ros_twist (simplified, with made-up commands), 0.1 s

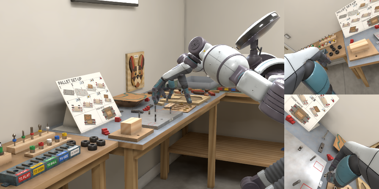R 619 -364 115, -2 -20 -98, 93 -36 6, 0, tips 21 44 153, 24 72 155, 9 55 80. L 572 329 228, 1 0 -100, -100 0 -1, 119, tips 22 14 152, 30 -130 154, 6 -130 154. Base. Camera 542 1976 555, 10 -98 -18, -100 -10 -1

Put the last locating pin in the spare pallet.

right_twist: {linear: {x: 0.019, y: 0.218, z: 0.001}, angular: {x: 0.00, y: 0.00, z: 0.00}}
right_gripper: {position: 0.000}
right_thumb: {thumb_x: 0.000, thumb_y: 0.000, thumb_z: 0.000}
right_index: {index_x: 0.000, index_y: 0.000, index_z: 0.000}
right_middle: {middle_x: 0.000, middle_y: 0.000, middle_z: 0.000}
left_twist: {linear: {x: 0.000, y: 0.000, z: 0.000}, angular: {x: 0.00, y: 0.00, z: 0.00}}
left_gripper: {position: 0.119}
left_thumb: {thumb_x: 0.000, thumb_y: 0.000, thumb_z: 0.000}
left_index: {index_x: 0.000, index_y: 0.000, index_z: 0.000}
left_middle: {middle_x: 0.000, middle_y: 0.000, middle_z: 0.000}
cmd_vel: {linear: {x: 0.000, y: 0.000}, angular: {z: 0.00}}
